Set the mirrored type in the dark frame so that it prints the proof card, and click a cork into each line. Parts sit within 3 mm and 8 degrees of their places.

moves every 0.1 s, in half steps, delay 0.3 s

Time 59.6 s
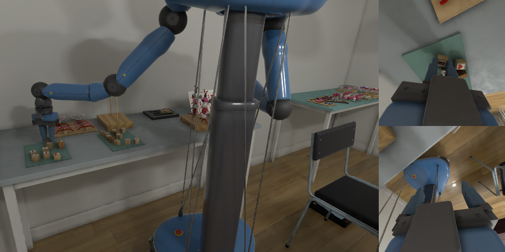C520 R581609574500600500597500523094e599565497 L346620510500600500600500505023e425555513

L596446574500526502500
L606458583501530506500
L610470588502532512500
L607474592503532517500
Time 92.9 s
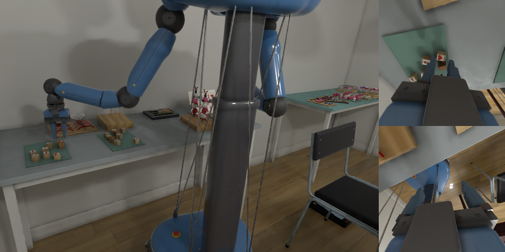C520 R570609580500600500594500535094e598565507 L359618509500600500597500525032e439565510

L500520500
L500514500
hold
hold
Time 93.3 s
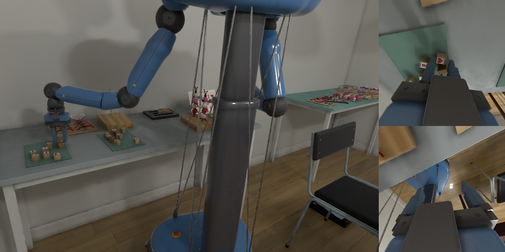C520 R570609580500600500594500535094e598565507 L359623509500600500597500526032e439566509

hold
L500500500
L500500500500500500486
hold
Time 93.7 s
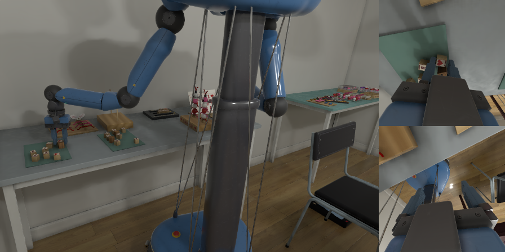C520 R570609580500600500594500535094e598565507 L359625509500600500597500526032e439566509

hold
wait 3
L500498500
L500486500500500500494
L502470502
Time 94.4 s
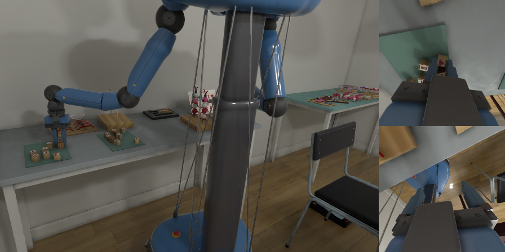C520 R570609580500600500594500535094e598565507 L359625509500600500597500526023e439566509

L511452510500504500500
L525438524500508500500
L545438548500516500500
L563446573500524502500
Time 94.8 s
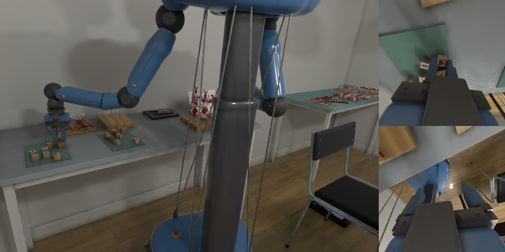C520 R570609580500600500594500535094e598565507 L359620509500600500597500526023e440566510

L577458591501530508500
L583466602504534513500
L588474607504534513500
L593480606504534511500
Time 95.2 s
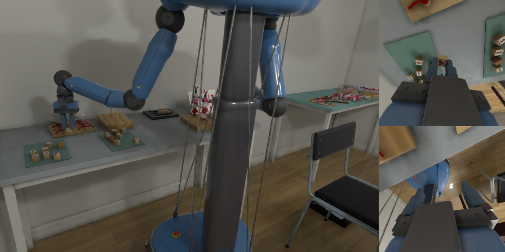C520 R570609580500600500594500535094e598565507 L370607522497600500599503511023e451571514

L595484606505532509500
L594488608505532507500
L590490611506532503500
L587492615506532501500
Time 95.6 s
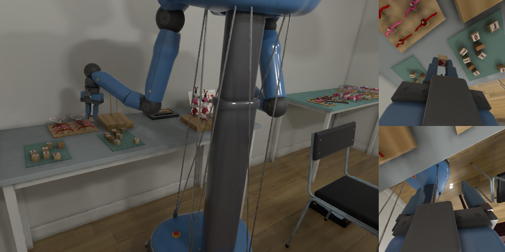C520 R570609580500600500594500535094e598565507 L390602545488599504598513486023e467575516

L583494618504530499500
L580496622503530496500
L578500624501532496500
L574502625499532496500
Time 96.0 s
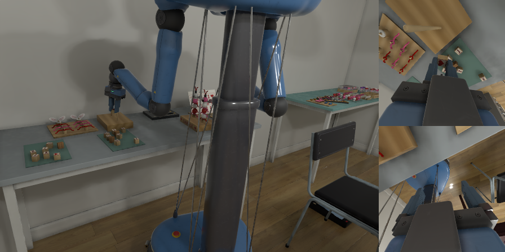C520 R570609580500600500594500535094e598565507 L410599570486599510592517463023e473575518

L574504625497530493500
L574508625493530493500
L572514621487532492500
L567518616485530492500
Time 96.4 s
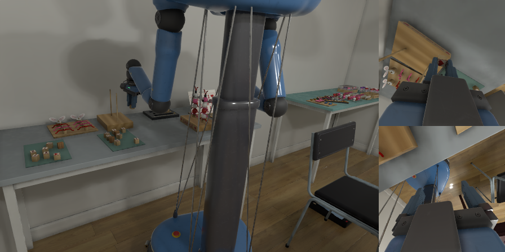C520 R570609580500600500594500535094e598565507 L426599597491599512581514443023e469573531

L555520612487526494500
L542522606492522497500
L532526594498518498500
L524532581500514500500
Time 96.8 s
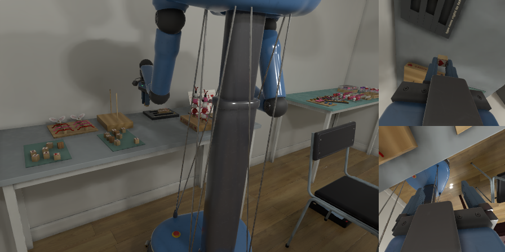C520 R570609580500600500594500535094e598565507 L441603623499600502566503425023e467565552

L516540563502510500500
L511542544502508500500
L506534523
L502524510
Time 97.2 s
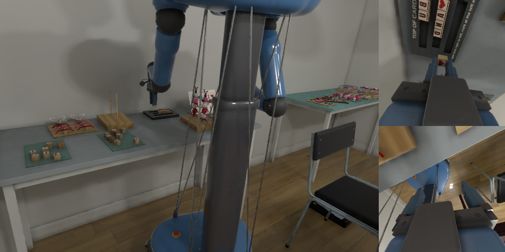C520 R570609580500600500594500535094e598565507 L448609643500600499556500417023e467555567

L500512502
hold
L500500500
hold
